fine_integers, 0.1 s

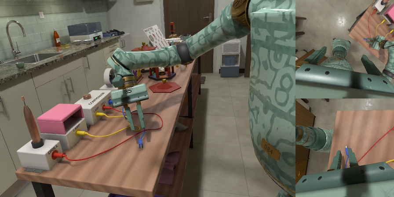R 420 -245 72, -10 47 -88, 99 -3 -13, 21. L 412 -5 437, 0 0 -100, 0 -100 0, 110. Base. Camera 444 367 406, -10 -92 -37, -99 14 -9
41971,-24465,7238,-19620,-18394,-3510,2145,41199,-538,43709,31410,37,-46,11000,0,0,0

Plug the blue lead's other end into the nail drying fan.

42582,-24515,6452,-19350,-17245,-1871,2145,41215,-539,43702,31408,37,-51,11000,-3,2,-1
